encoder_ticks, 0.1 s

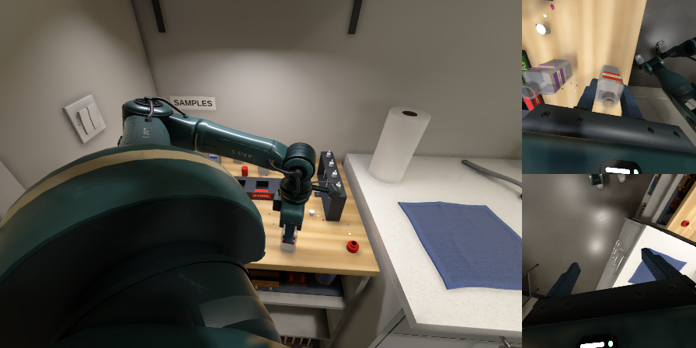R joints 123 33 -95 101 -60 98 -111, 402 -111 1239, 0 0 -100, 0 100 0, 110. L joints 40 84 -56 127 -104 80 0, 318 355 955, -1 1 -100, -67 -74 0, 39. Torso joints 475. Base. Head 60 38. Camera 73 75 1416, 40 68 -61, 87 -50 0
3449,2423,969,3195,1363,3160,784,110,2498,3009,1411,3491,869,2962,2047,39,475,0,0,2048,2730,2477

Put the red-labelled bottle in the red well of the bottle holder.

3449,2423,969,3195,1363,3160,784,110,2536,3033,1450,3500,932,3010,2034,36,476,0,0,2048,2730,2477
